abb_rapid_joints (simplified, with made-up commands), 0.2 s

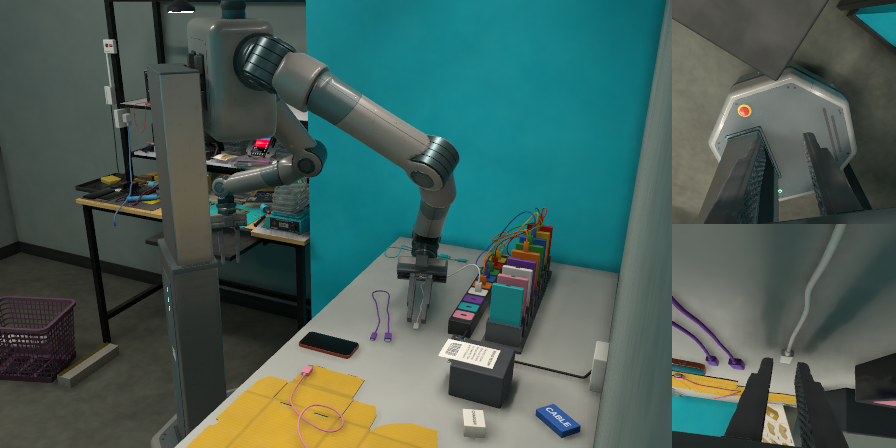R joints 57 38 -117 83 70 -99 9, 355 -463 847, -50 -66 -56, 80 -60 0, 24. L joints 40 -11 143 112 152 81 124, 84 328 736, -4 -23 -97, 99 -16 0, 40. Torso joints 939. Base. Camera -393 -1644 1605, 38 86 -35, 91 -41 0
T_ROB_R: MoveAbsJ [57.2,37.7,-117.1,83.0,70.0,-98.8,8.6], v10, fine, tool0;
T_ROB_R: g_MoveTo 23.7;
T_ROB_L: MoveAbsJ [40.2,-11.1,142.6,111.6,151.8,80.9,124.1], v10, fine, tool0;
T_ROB_L: g_MoveTo 40.3;
Set_torso [938.7];
Set_base [0.0,0.0,0.0];

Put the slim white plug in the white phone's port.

T_ROB_R: MoveAbsJ [56.2,37.1,-117.1,81.3,69.6,-97.8,7.9], v60, fine, tool0;
